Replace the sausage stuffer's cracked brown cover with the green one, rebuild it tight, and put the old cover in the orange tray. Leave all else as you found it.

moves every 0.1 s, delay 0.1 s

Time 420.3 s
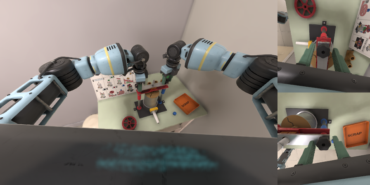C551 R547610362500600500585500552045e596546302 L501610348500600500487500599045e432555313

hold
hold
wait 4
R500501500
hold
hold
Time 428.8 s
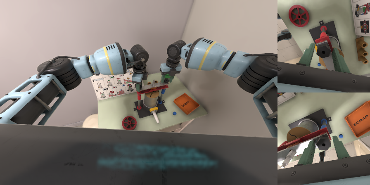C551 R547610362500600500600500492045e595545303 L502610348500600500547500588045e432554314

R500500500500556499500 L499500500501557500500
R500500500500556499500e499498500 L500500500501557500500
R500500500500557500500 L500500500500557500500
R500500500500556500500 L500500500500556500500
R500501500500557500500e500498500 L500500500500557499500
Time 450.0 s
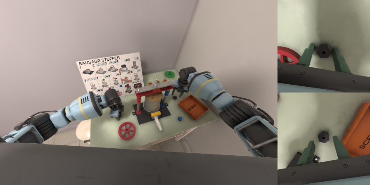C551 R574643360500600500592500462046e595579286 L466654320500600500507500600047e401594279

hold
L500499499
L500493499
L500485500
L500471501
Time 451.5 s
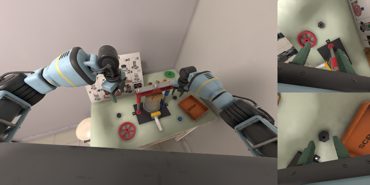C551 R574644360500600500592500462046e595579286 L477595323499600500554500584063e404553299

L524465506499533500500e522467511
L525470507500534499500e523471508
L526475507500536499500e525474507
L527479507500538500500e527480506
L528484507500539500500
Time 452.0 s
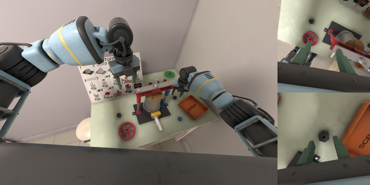C551 R574644360500600500592500462046e595579287 L489581326500600500591501541063e415540303

L528487508501539499500
L528490507500539499500
L528493507500540500500
L529495507501540500500
L529498508501540499500
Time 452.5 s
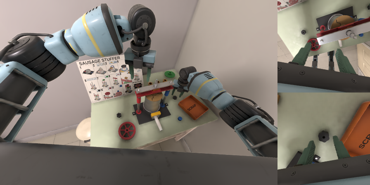C551 R574644360500600500592500462046e594579287 L505575331499600500593501463063e434535306

L528500508500540499500
L527503507500540500500
L527504507501538500500
L524505506501533499500
L519505505500526499500
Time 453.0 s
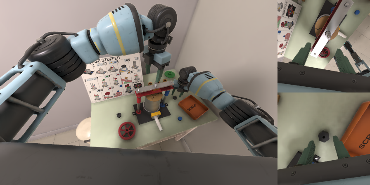C551 R574644360500600500592500462046e594579287 L520576335499600500548500412063e450535305

L512504503500518500500
L507502502500511500500
L503501501500506500500
hold
hold
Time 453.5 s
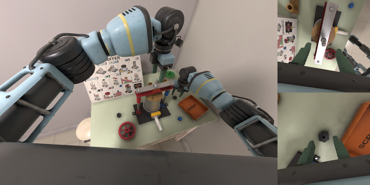C551 R574644360500600500592500462046e594579287 L523577336499600500529500404063e454535304

hold
L500506500
L500513500
L499524500
L498532501
L499534500
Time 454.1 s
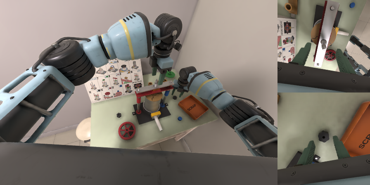C551 R574644360500600500592500462046e594579287 L523585336499600500530500404063e453541305

L500531500
L500526500
L499521500
L500514500
L500509500
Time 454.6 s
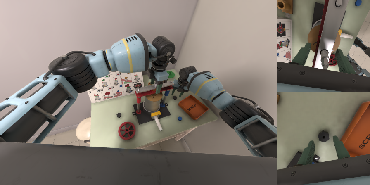C551 R574644360500600500592500462046e594579287 L523599336499600500530500404063e452547305

L500504500
hold
hold
L500500500500500500460
L500500500500500500460
L500500500500500500460
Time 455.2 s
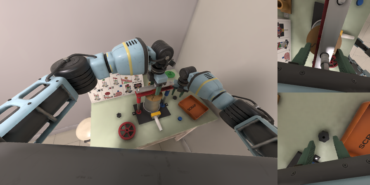C551 R574644360500600500592500462046e594579287 L523601336499600500529500404054e452548305

L500500500500500500460
L500500500500500500490
L500500500500500500490
L500500500500500500490
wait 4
L500495500
L500488500
L501477500
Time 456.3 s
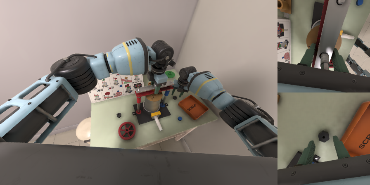C551 R574644360500600500592500462046e594579286 L523600336499600499529500404041e452547305

R500498500500500500513 L501468500
R500493500 L500458500
R500485499 L500454500
R498472498501499499500 L500459500
R495459497502498499500 L498467499
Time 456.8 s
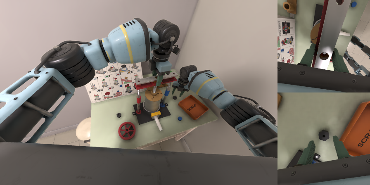C551 R574641360500600500592500462046e596578286 L523583336499600500530500404041e453538305

R491448495503496499500 L490475496
R489442492503495499500 L480479493e475486501
R485441490504494498500e514479501 L467485489e460486503
R482442489505493498500 L456490485500500500500e450491502
R481444489506492498500 L450495483e442492498
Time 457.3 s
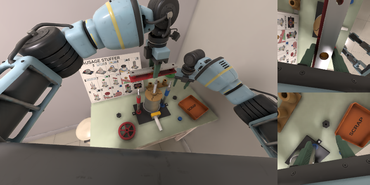C551 R568610356503600507595500470059e604567286 L512569332499600500530500404041e438529305

R480445488506491499500e506476504 L448497482e442490494
R479446487506491499500e508464504 L447500481500500500500e443495490
R477447486507491498500e508457503 L447502481e445501488
R475449485508490499500e505460502 L448503482e448505485
R473452484508489499500e502462501 L450504483e452506483
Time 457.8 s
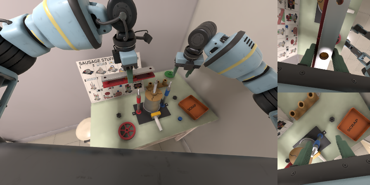C551 R558583350503598520599500484059e608553288 L487569323500600501529500404041e414527301

R471454483509488499500e499467501 L456504485e458506482
R469459481510488500500e496477502 L465504488e468505484
R466467480511486501500 L477503492
R464478480511486501500 L487501495
R467497481510487501500 L494500498
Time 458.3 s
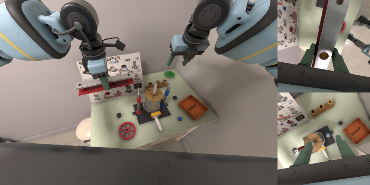C551 R542561341498593537600500507059e607539289 L467571316500600500529500404041e394531293

R471514484508489502500
R477535487507491502500
R482550490506492502500
R488558493503495501500
R492556495502497501500
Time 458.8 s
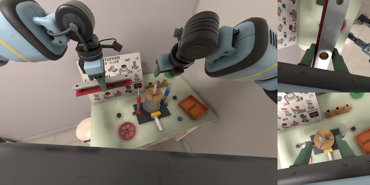C551 R526575332486586550596500527059e606551289 L465572315500600500529500404041e393531292

R496548497e503532494
R499539498
R500525500
R500515500
R500506500
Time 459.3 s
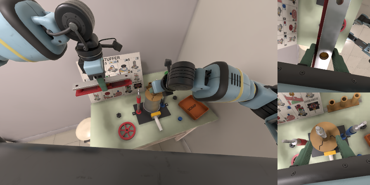C551 R525595331485585551596500529059e607561286 L465571315500600500529500404041e393531292

hold
R500500500
hold
R500501501
R499507504
R498513508
R497519511
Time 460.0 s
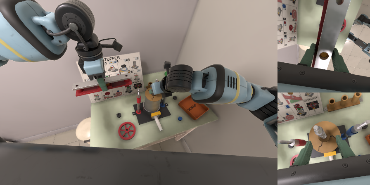C551 R525599332485585551596500529059e607563286 L465571315500600500529500404041e393531292

R496520512
R497517510
R498511507
hold
hold
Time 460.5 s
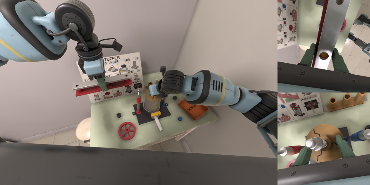C551 R523606337485585551596500529059e605566287 L465571315500600500529500404041e393531292

R500500500
R500500500500500500471
hold
hold
hold
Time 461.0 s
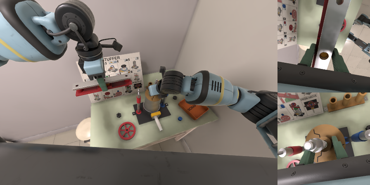C551 R523607337485585551596500529035e604567287 L465571315500600500529500404041e393531292

hold
hold
R500500500500500500494
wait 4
R500494500
R500485500
R500472499
R500463499
R500457500
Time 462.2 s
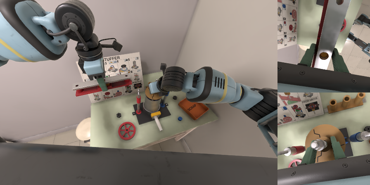C551 R523599337485585551596500529035e604561288 L465571315500600500529500404041e393531292

R500456500
R500455500
R501456500
R502461500
R505469499500501500500
